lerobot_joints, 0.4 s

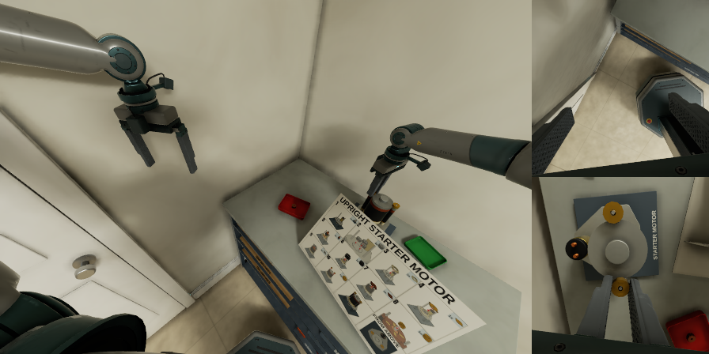R joints 94 37 -110 73 -82 74 -5, 723 -311 1065, 0 0 -100, -63 77 0, 22. L joints -23 128 27 120 120 -72 42, 469 372 1290, 0 0 -100, 0 -100 0, 128. Torso joints 879. Base. Camera 137 19 1610, 72 16 -68, 21 -98 0
{"right_j1.pos": 94.3, "right_j2.pos": 36.9, "right_j3.pos": -109.6, "right_j4.pos": 73.3, "right_j5.pos": -81.6, "right_j6.pos": 74.3, "right_j7.pos": -4.6, "right_grip.pos": 17, "left_j1.pos": -22.7, "left_j2.pos": 127.8, "left_j3.pos": 26.8, "left_j4.pos": 120.5, "left_j5.pos": 120.2, "left_j6.pos": -72.4, "left_j7.pos": 42.1, "left_grip.pos": 100, "t1.pos": 878.7, "forward.pos": 0.0, "left.pos": 0.0, "turn_left.pos": 0.0}

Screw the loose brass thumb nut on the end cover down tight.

{"right_j1.pos": 96.1, "right_j2.pos": 36.1, "right_j3.pos": -113.0, "right_j4.pos": 73.2, "right_j5.pos": -79.6, "right_j6.pos": 72.9, "right_j7.pos": 58.5, "right_grip.pos": 0, "left_j1.pos": -22.6, "left_j2.pos": 127.9, "left_j3.pos": 26.9, "left_j4.pos": 120.4, "left_j5.pos": 120.3, "left_j6.pos": -72.5, "left_j7.pos": 42.0, "left_grip.pos": 100, "t1.pos": 877.3, "forward.pos": 0.0, "left.pos": 0.0, "turn_left.pos": 0.0}
